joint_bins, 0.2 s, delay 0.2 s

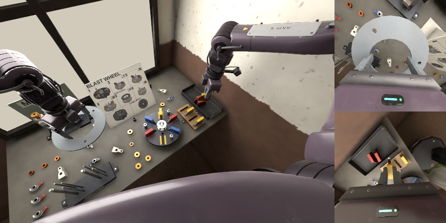R joints 114 47 -129 92 -68 15 -125, 519 -297 975, 0 1 -100, -98 19 0, 13. L joints 120 54 -129 109 -71 11 15, 456 279 990, 0 0 -100, 81 -59 0, 96. Torso joints 778. Base. Camera 127 -14 1477, 55 -12 -83, -21 -98 0

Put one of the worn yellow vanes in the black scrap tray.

108 123 129 110 140 126 109 1 129 128 128 128 128 128 128 255 127 128 128 128
